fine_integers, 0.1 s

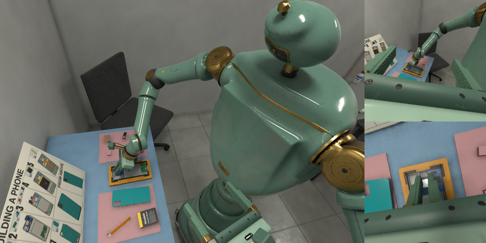R 470 -315 37, 49 -14 -86, -27 -96 0, 12. L 346 129 455, 3 -100 -10, -99 -2 -10, 110. Base. Camera 542 258 898, -41 -58 -70, -86 50 9
46985,-31517,3684,29271,-4072,8070,1190,34615,12853,45514,12507,-13425,12513,11000,0,0,0

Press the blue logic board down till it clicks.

46986,-31558,3175,29259,-4061,8088,0,34579,12835,45527,12506,-13429,12514,11000,2,2,0
